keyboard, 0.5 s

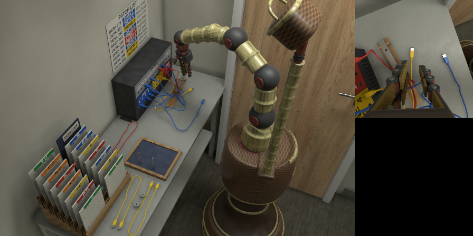R 60 1337 1731, 15 98 14, 72 -1 -69, 24. Camera 2308, 0 71 71, 100 0 0

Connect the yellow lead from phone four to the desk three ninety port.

> d6 f44 w5 e3
